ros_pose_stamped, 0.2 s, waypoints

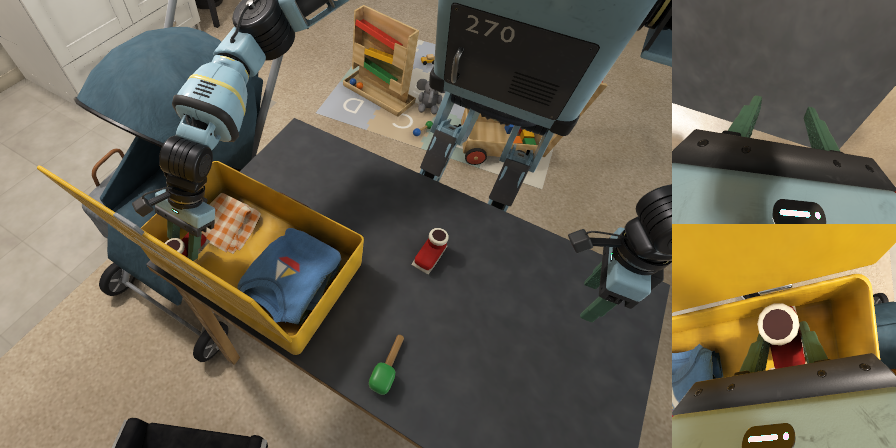R 669 -412 63, 42 0 -91, 0 -100 0, 41. L 405 304 151, 9 0 -100, -99 -9 -9, 60. Base. Camera 888 90 806, -48 -30 -82, -52 85 0
right_pose: {position: {x: 0.6687, y: -0.4121, z: 0.0627}, orientation: {x: 0.976, y: 0.000, z: 0.216, w: 0.002}}
right_gripper: {position: 0.0414}
left_pose: {position: {x: 0.4052, y: 0.3035, z: 0.1511}, orientation: {x: -0.737, y: 0.674, z: -0.034, w: 0.030}}
left_gripper: {position: 0.0605}
base: {forward: 0.0000, left: 0.0000, turn_left: 0.000}

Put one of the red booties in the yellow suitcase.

right_pose: {position: {x: 0.6709, y: -0.4119, z: 0.0507}, orientation: {x: 0.976, y: 0.000, z: 0.217, w: 0.003}}
right_gripper: {position: 0.0384}
left_pose: {position: {x: 0.4052, y: 0.3035, z: 0.1512}, orientation: {x: -0.737, y: 0.675, z: -0.035, w: 0.030}}
base: {forward: -0.0001, left: -0.0001, turn_left: 0.000}
